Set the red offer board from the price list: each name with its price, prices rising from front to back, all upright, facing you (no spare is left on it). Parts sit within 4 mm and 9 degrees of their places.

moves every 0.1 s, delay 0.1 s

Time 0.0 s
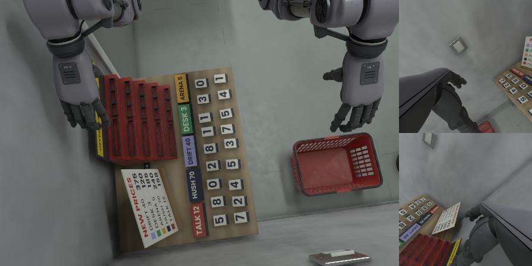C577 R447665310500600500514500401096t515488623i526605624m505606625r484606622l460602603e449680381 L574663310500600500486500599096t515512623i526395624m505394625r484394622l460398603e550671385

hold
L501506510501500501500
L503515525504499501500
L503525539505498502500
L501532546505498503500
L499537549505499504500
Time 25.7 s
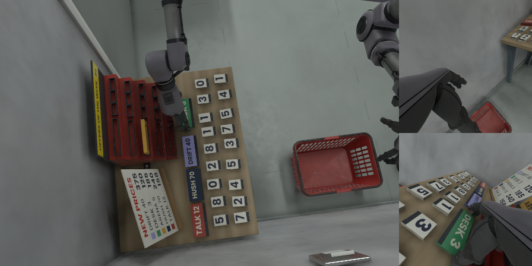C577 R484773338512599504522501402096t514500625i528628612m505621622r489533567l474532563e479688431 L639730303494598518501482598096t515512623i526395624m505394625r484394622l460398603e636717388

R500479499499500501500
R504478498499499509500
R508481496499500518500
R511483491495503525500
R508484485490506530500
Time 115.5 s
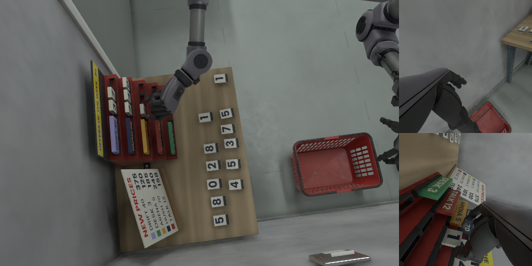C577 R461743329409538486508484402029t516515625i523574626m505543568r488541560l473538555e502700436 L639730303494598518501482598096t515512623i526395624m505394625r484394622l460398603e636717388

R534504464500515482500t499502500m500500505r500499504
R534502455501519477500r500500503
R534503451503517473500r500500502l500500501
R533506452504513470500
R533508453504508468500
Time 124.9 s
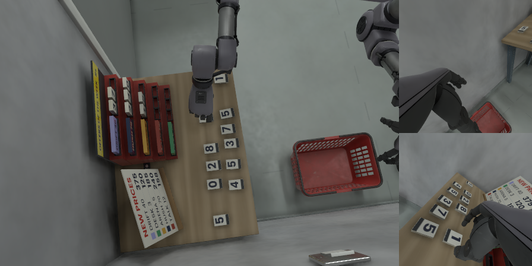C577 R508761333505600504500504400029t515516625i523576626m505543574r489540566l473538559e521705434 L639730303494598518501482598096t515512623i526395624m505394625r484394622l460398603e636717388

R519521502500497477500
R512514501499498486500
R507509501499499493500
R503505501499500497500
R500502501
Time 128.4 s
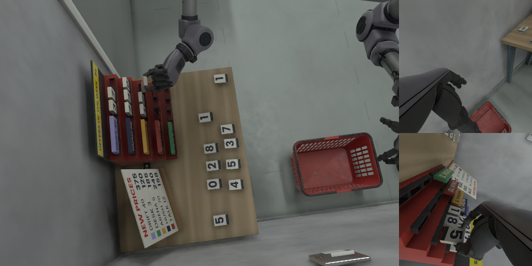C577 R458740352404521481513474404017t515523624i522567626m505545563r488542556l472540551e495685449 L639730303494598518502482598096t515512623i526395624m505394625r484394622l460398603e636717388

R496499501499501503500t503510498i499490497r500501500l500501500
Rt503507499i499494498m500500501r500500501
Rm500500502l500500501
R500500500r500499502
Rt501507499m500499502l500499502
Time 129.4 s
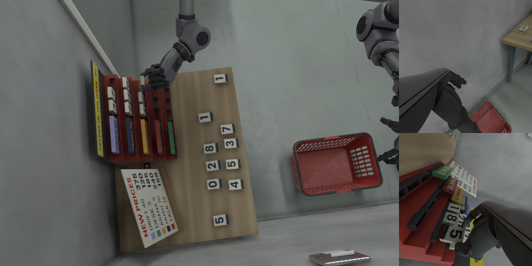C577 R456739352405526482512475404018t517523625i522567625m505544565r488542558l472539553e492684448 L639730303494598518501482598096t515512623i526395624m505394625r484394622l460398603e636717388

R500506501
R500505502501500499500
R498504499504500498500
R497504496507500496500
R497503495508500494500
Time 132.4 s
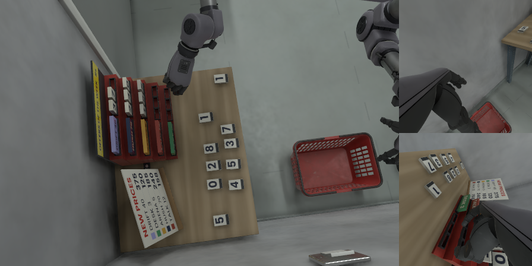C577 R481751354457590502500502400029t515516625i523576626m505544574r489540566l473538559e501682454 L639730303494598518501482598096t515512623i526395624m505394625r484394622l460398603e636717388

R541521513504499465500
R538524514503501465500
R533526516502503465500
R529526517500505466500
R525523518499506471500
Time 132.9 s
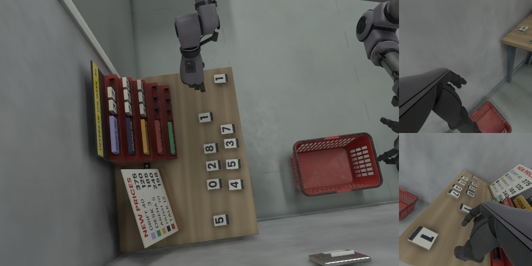C577 R503763362518598508502507400029t515516625i523576626m505544574r489540566l473538559e493677454 L639730303494598518501482598096t515512623i526395624m505394625r484394622l460398603e636717388

R522520516499506476500
R517514512499505483500
R510507507499503490500
R505503504500502495500
R503502502500501497500
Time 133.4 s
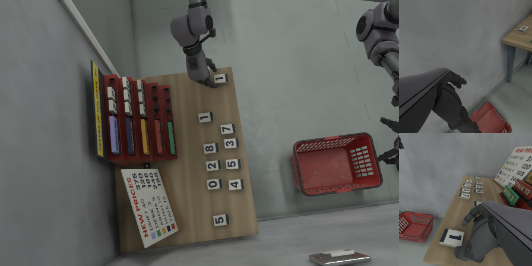C577 R514770368549587503496505400029t515516625i523576626m505544574r489540566l473538559e490675453 L639730303494598518501482598096t515512623i526395624m505394625r484394622l460398603e636717388

hold
hold
hold
hold
R499506500t500501500i500499500
R499512500501500501500t500505500i500496500
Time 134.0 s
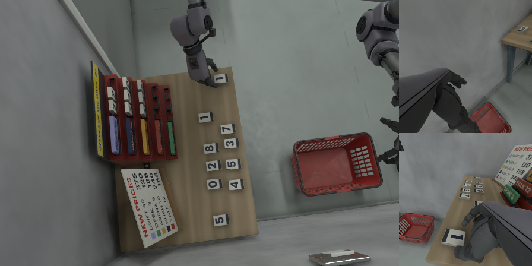C577 R514770368550586502496505400029t515516625i523576626m505544574r489540566l473538559e490675453 L639730303494598518501482598096t515512623i526395624m505394625r484394622l460398603e636717388

R500511499i500495500
R500505500t500505500i500495500
R499502500t500505500i500495500
Rt499505500i499495500
Rt498505499i499495500
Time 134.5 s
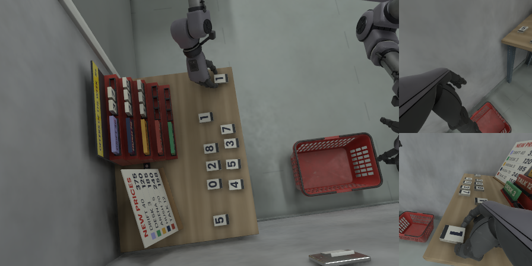C577 R514774368550587503496506400022t517520625i523570626m505544574r489540566l473538559e492678453 L639730303494598518501482598096t515512623i526395624m505394625r484394622l460398603e636717388

R501500500t498507499i499495500
R501493500t499504499i500498499
R499485499499500501500t500508499i500493498m500500499r500500499l500500499
R493479494501497508500t501510498i499490497m500500497r500500497l500500497
R488478488503494516500t501506499i499493499
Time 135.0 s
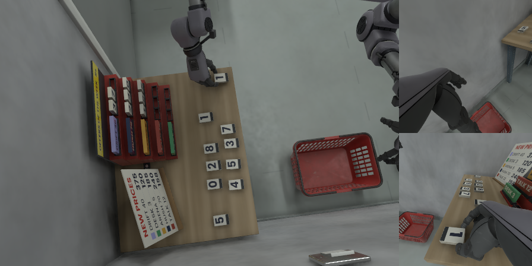C577 R514771368549587503496506400018t515522625i522567626m505544574r489540566l473538559e490676453 L639730303494598518501482598096t515512623i526395624m505394625r484394622l460398603e636717388

R486475480500496523500t502507499m500500497r500500497
R485471475496498529500t502509498i499491497m500500497r500500497l500500498
R480472476495501532500t502510498i499490497m500500497l500500498
R474476476494504534500t502512498i499489497m500500497r500500497l500500498
R468481478493506535500t502513497i499488496m500500497l500501498
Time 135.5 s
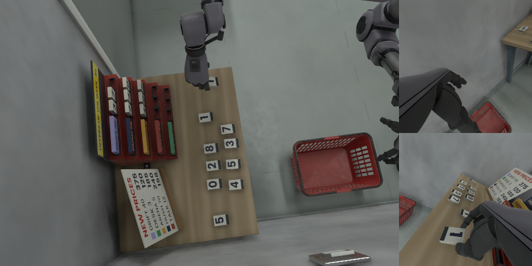C577 R504758358509600503499503400018t515523624i522566625m505544569r489540561l473538555e502680456 L639730303494598518501482598096t515512623i526395624m505394625r484394622l460398603e636717388

R466486480494507535500i499487496m500500497r500501497l500501498
R466489480494505535500m500500497l500501498
R468491477494503535500t503513497m500500497r500501498
R472496473493499535500
R476501471493496533500m500501498r500501499l500501499
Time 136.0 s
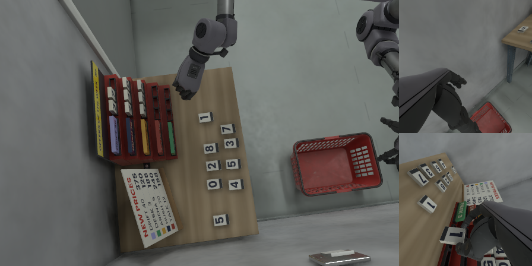C577 R485749346448585493492487401017t515523624i522566625m505544564r488541557l473539552e522692451 L639730303494598518501482598096t515512623i526395624m505394625r484394622l460398603e636717388

R474503473493494530500
R470503477493495526500t502512498i499489497r500501499l500501499
R473500485494497518500t502511498i499490497r500501499
R481498492496499510500t502509498i499491497
R490498497498500505500t502508499i499492498
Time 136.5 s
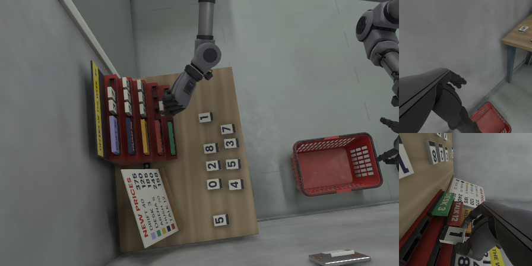C577 R469749333415549480508475404018t516523624i522566625m505545563r488543556l472540551e508698440 L639730303494598518501482598096t515512623i526395624m505394625r484394622l460398603e636717388

R495498499t501506499i499494499m500500501r500500501l500500501
R498499500m500500502r500499502
R499500500500501500500l500500502
R500500500m500500502r500499502l500499501
R501500500
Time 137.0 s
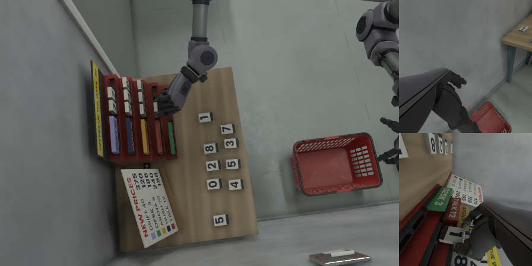C577 R466748332413545479509474404019t516522625i522567626m505545564r488542557l472540552e505698439 L639730303494598518501482598096t515512623i526395624m505394625r484394622l460398603e636717388

hold
hold
R501502500500500501500
R501504499
R500505501
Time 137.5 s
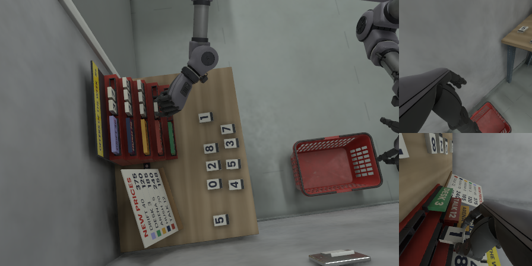C577 R466748332412544480509474404019t516522625i522567626m505545565r488542558l473539553e505699439 L639730303494598518501482598096t515512623i526395624m505394625r484394622l460398603e636717388

R500505502
R500505499504499501500
R500506495508500501500
R500506494509500500500
R500504496507500499500
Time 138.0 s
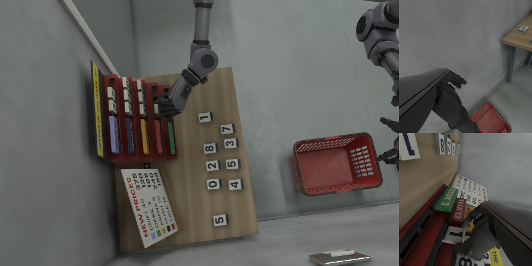C577 R466752331412545483509482402019t517522625i522567626m505545565r488542558l473539553e508701437 L639730303494598518501482598096t515512623i526395624m505394625r484394622l460398603e636717388

R499502499504500499500
hold
R500500499
hold
Rt501505499i499495498l500500501
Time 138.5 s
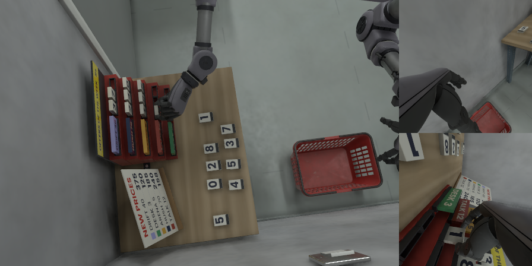C577 R466752331413546485509486401019t516522625i522567626m505545565r488542558l473539553e509702436 L639730303494598518501482598096t515512623i526395624m505394625r484394622l460398603e636717388

R500501501t500502500i500498500l500500501
Rt500499500i500501500l500500499
Rl500500499
Rt500499500i500501500
R501500500t500499500i500501500
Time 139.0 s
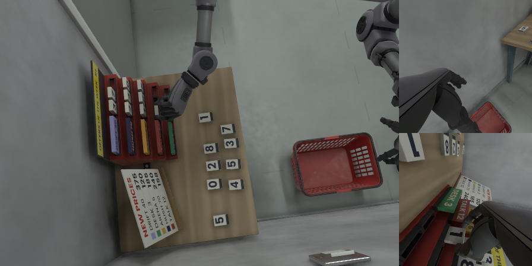C577 R466752331412546485509485402021t516521625i522568626m505545565r488542558l473539552e509702436 L639730303494598518501482598096t515512623i526395624m505394625r484394622l460398603e636717388

R503499500t500497500i500503500
R508497501t500494500i501508500m500499503r500499502l500499502
R514496500500501498500m500499505r500499505l500499504
R524499492499506491500t499498500m500500506r500499505l500499505
R532504481498512483500i500501500m500500505r500499505l500500505
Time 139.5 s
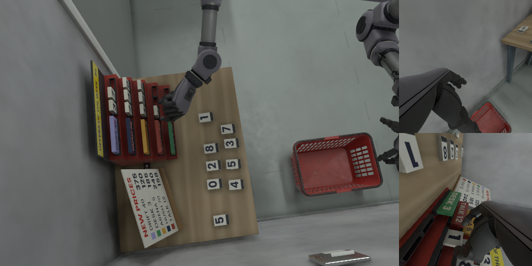C577 R471752331413548486507485401029t516516625i523576626m505544569r489541562l473538555e512702437 L639730303494598518501482598096t515512623i526395624m505394625r484394622l460398603e636717388

R536507466499515475500m500500504l500500503
R537510456501514468500r500500502l500500502
R536512453503509465500
R536514455503504464500
R539513458502501462500
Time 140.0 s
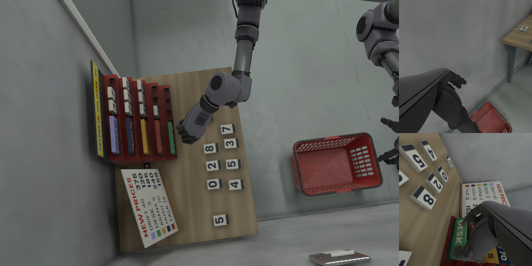C577 R491758312449586504479492403029t515516625i523576626m505544574r489540566l473538559e541713414 L639730303494598518501482598096t515512623i526395624m505394625r484394622l460398603e635717388

R541512463500499462500
R544511467498497461500
R544511470497496462500
R539513475497494466500
R530514480496494472500
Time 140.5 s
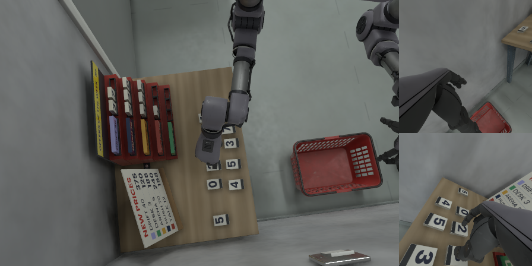C577 R518766292518598503485505401029t515516625i523576626m505544574r489540566l473538559e535717392 L639730303494598518501482598096t515512623i526395624m505394625r484394622l460398603e636717388

R519513487496495479500
R509511493497497486500
R503508497498498492500
R500505500
hold
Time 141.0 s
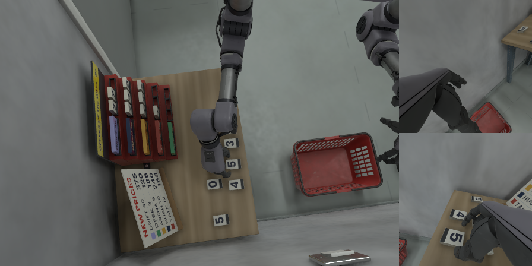C577 R525770288540592500492504400029t515516625i523576626m505544574r489540566l473538559e528718390 L639730303494598518501482598096t515512623i526395624m505394625r484394622l460398603e636717388

hold
hold
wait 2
R499507501500500499500t500504500i500495500
R499512501t500505500i500494500
R499510501t500505500i500494500
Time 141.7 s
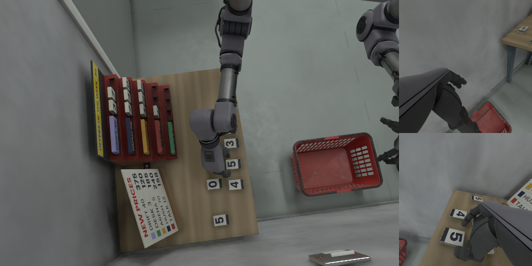C577 R525772288541591500492504400026t515518625i523574626m505544574r489540566l473538559e527718390 L639730303494598518501482598096t515512623i526395624m505394625r484394622l460398603e636717388

R500505500500501500500t500505500i500494500
Rt500505500i500494500
Ri499494500
Rt499503500i500498500
R501501500t500507498i500494498
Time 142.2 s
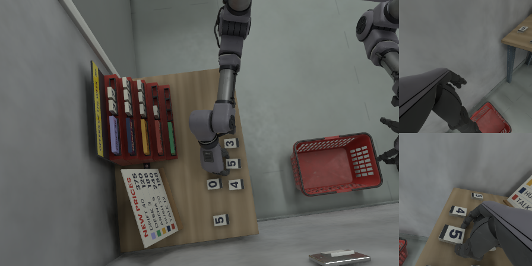C577 R525773288541591500491504400020t516520625i522566626m505544574r489540566l473538559e527718390 L639730303494598518501482598096t515512623i526395624m505394625r484394622l460398603e636717388

R501494500t500512497i499490496m500500497r500500497l500500498
R499485501500500501500t501516496i499487495
R489478505503503509500t501510498i499491497m500500497r500500497l500500497
R477475511506507518500t502508499i499492498m500500497r500500497
R466475516507511525500t502509499i499490498m500500497l500500498
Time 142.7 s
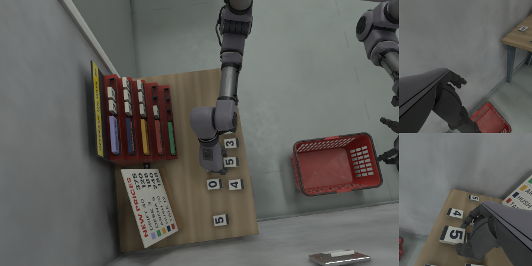C577 R521767290533594502488506401018t514522624i522566625m505544571r489540563l473538557e528718391 L639730303494598518501482598096t515512623i526395624m505394625r484394622l460398603e636717388

R457476519506513530500t502511498i499489497m500500497r500500497l500500498
R453478522505513533500t502513498i499488497m500500497r500501497l500500498
R455480524504512534500t503514497i499487496m500500497l500501498
R458480527504510535500m500500497r500501497l500501498
R464481530504508535500m500500497r500501498l500501498
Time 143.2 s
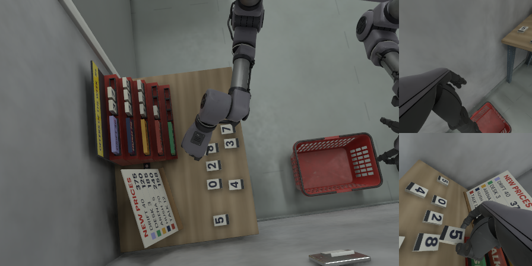C577 R497755301479598508464500407017t515522624i522566626m505544566r488541558l473538554e537717395 L639730303494598518501482598096t515512623i526395624m505394625r484394622l460398603e636717388

R470481533503506536500m500501498l500501498
R476483537503503536500
R483487542502499536500
R488492546501494536500
R489502552500489534500
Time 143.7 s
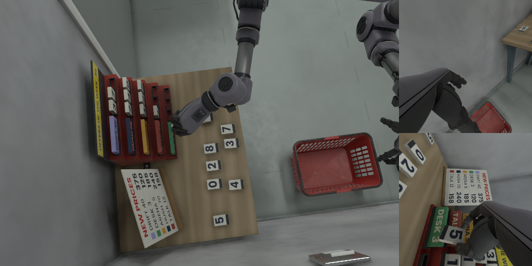C577 R481745320426566513465479409018t515523624i522566626m505545563r488542556l472540551e542714412 L639730303494598518501482598096t515512623i526395624m505394625r484394622l460398603e636717388

R487511555499484531500
R481514546500481526500
R476513533501481521500
R478509519502486515500
R484505509502492509500
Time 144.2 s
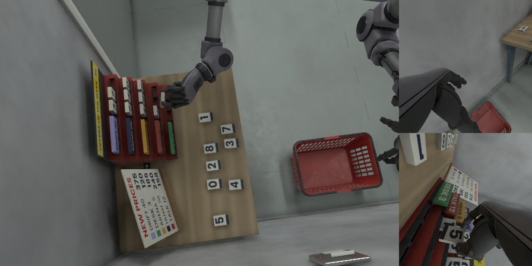C577 R470748342404522485508471405018t515523624i522566626m505545563r488542556l472540551e513700440 L639730303494598518502482598096t515512623i526395624m505394625r484394622l460398603e636717388

R492503504502496505500t502511498i499488497m500500499r500501499l500501499
R496501502501498503500t502507499i499492498
R498500501t502506499i499493498m500500501r500500501l500500501
Rm500500502
Ri499493498r500499502l500499502
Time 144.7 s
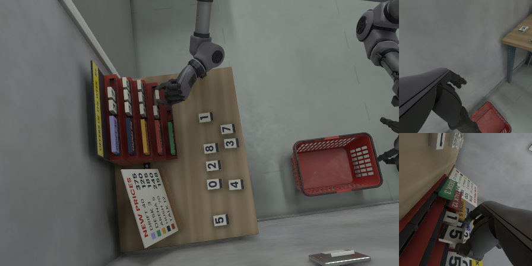C577 R467749343403517482513473405019t516522625i522566626m505545563r488543556l472540551e509698441 L639730303494598518501482598096t515512623i526395624m505394625r484394622l460398603e636717388

Rm500499502
R500501500
R501502498500501502500
R502503497501501503500
R501504498
R500505501
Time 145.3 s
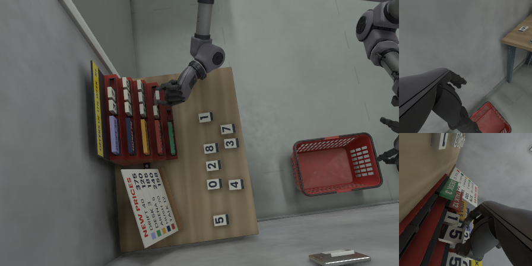C577 R468749342403515483513473405018t516521625i522566626m505544566r488542558l472539553e510700439 L639730303494598518501482598096t515512623i526395624m505394625r484394622l460398603e636717388

R498505500504500499500
R498504497508500496500
R497502496508499494500
R497501497506499493500
R496501498505500493500
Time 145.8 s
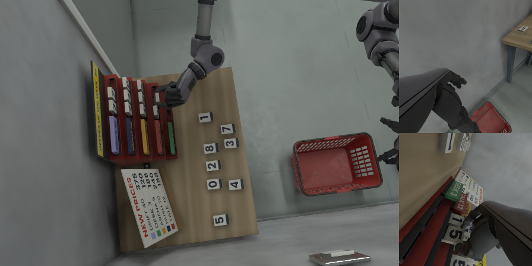C577 R467752341404521484512481403018t516521625i522566626m505544566r488542558l472539553e510699440 L639730303494598518501482598096t515512623i526395624m505394625r484394622l460398603e636717388

R497501498504500494500
hold
R500501500
hold
hold
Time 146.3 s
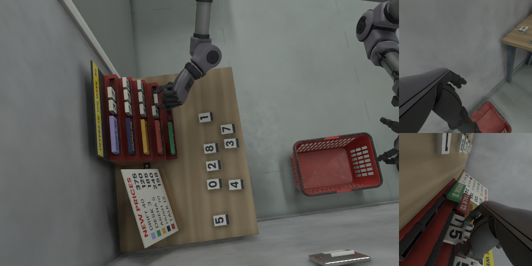C577 R466753341405529485512486402018t516521625i522566626m505544566r488542558l472539553e508698441 L639730303494598518501482598096t515512623i526395624m505394625r484394622l460398603e636717388

Rt501505499i500495499r500500501
R500501500t500502500i500498500r500500501
Rt500499500i500501500r500500499
Rr500500499
R501500500t501499500i500501500
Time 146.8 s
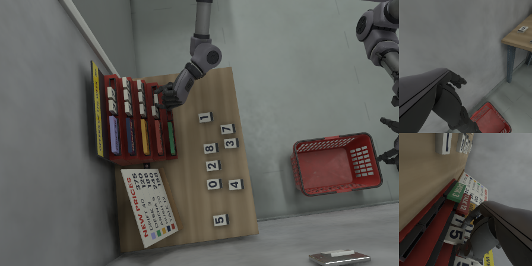C577 R466753341405529485511486402020t515521625i522567626m505544566r488542558l472539553e508698440 L639730303494598518501482598096t515512623i526395624m505394625r484394622l460398603e636717388

R503499500i500501500
R508497501t500497500i500503500
R513496500500501498500t500494500i501508500m500500503r500499503l500499502
R518500492500506490500i501508500m500500505r500499505l500499504
R522503481500512482500t500498500m500500506r500499506l500499505
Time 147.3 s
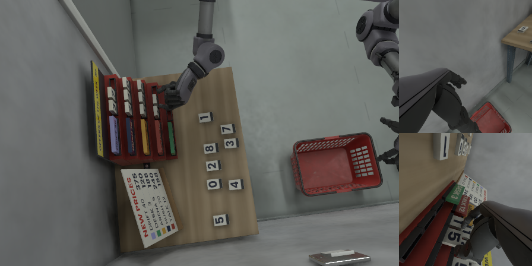C577 R469752341406530485511486402025t516517625i523571626m505544566r488542558l473539553e511699441 L639730303494598518501482598096t515512623i526395624m505394625r484394622l460398603e636717388

R526499468500517475500t499501500m500500505r500499505l500499504
R527495461501519471500
R527495459501516466500m500500502r500500502
R525500462500510464500t500501500l500500501
R522504465499504463500r500500501
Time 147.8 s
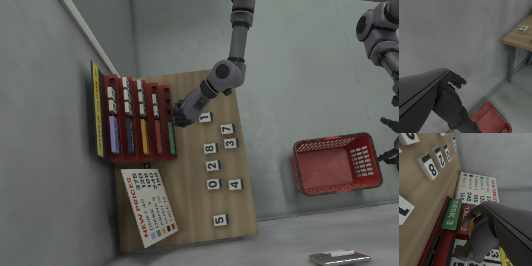C577 R483753326429569510477490403029t515516625i523576626m505544573r489540565l473538559e539710423 L639730303494598518501482598096t515512623i526395624m505394625r484394622l460398603e635717388

R521507467497499463500
R519509470496495462500
R517512474497493462500
R515515479498491462500
R514518484499490463500
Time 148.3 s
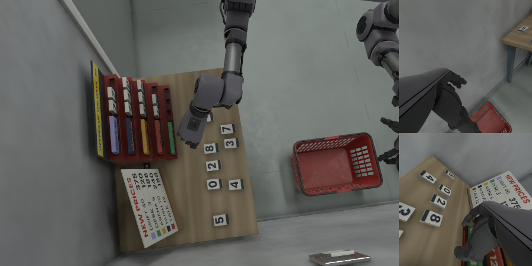C577 R496758310487599507478504403029t515516625i523576626m505544574r489540566l473538559e528716407 L639730303494598518501482598096t515512623i526395624m505394625r484394622l460398603e636717388

R511521490499491467500
R509522492498493471500
R505518493496496479500
R503513494495498487500
R502509497497499493500
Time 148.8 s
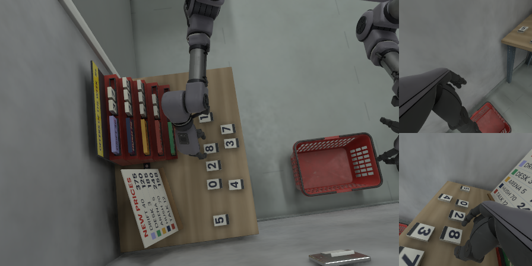C577 R504768303539592506497508400029t515516625i523576626m505544574r489540566l473538559e502712403 L639730303494598518501482598096t515512623i526395624m505394625r484394622l460398603e636717388

R501506499498500497500
R500503499499500499500
R500501500
hold
hold
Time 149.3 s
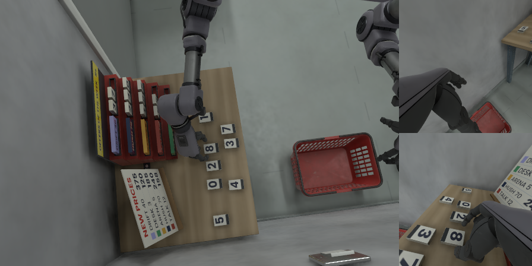C577 R505770302546589504499505400029t515516625i523576626m505544574r489540566l473538559e500712402 L639730303494598518501482598096t515512623i526395624m505394625r484394622l460398603e636717388

R500507500t500502500i500497500
R500512500t500505500i499494500
R500510500t500505500
R500505500t500505500i499494500
R500502500t500505500i499494500
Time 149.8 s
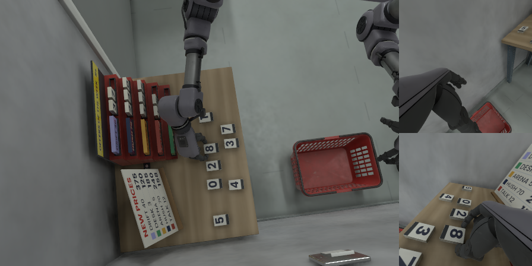C577 R505773302546589504499505400022t515520625i523571626m505544574r489540566l473538559e501712401 L639730303494598518501482598096t515512623i526395624m505394625r484394622l460398603e636717388

Ri499494500
Rt499507500i499493500
R500501500t500505499i500496499
R500494501t500511497i499492497m500500499r500500498l500500499
R500486502500500502500t500515496i499488495m500500497r500500497l500500497
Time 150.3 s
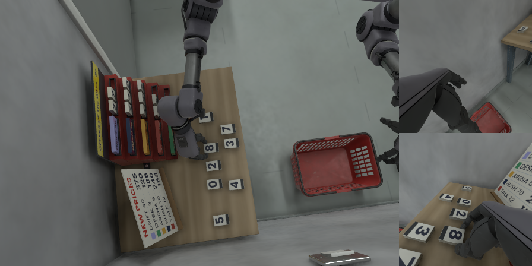C577 R505773302545589504499505400018t515522625i522566626m505544574r489540566l473538559e501712401 L639730303494598518501482598096t515512623i526395624m505394625r484394622l460398603e636717388

R494479509498501511500t501511498i499490497
R488477516496502520500t502506499i500493498m500500497r500500497
R486478523493504528500t503507499m500500497r500500497l500500498
R486480526491505534500t502508499i499491498m500500497l500500498
R487485530492505536500t502510498i499490497m500500497r500500497l500500498
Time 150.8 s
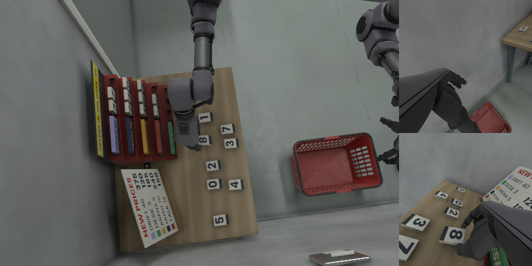C577 R498762310508599493494494400018t515522624i522566626m505544569r489540561l473538555e510711417 L639730303494598518501482598096t515512623i526395624m505394625r484394622l460398603e636717388

R486489535494505537500t502512498i499489497m500500497l500501498
R485490541497503538500t502513497i499488496m500500497r500501497l500501498
R484488546501501538500t502514497i499487496m500500497l500501498
R483486548502500537500r500501498l500501498
R483485547502499534500m500501498r500501499
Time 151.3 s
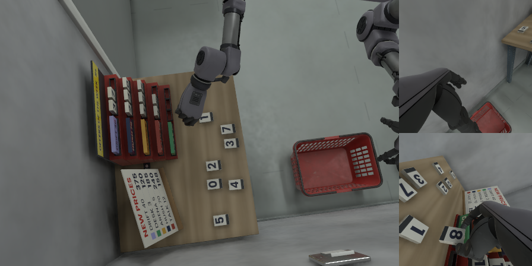C577 R488755329450586489496485401017t515522624i522565625m505544565r488541557l473539553e529706433 L639730303494598518501482598096t515512623i526395624m505394625r484394622l460398603e636717388

R480488542501498532500t503514497r500501499l500501499
R475493537498499531500
R472497530494499529500
R471499525491499527500
R473501519490499523500
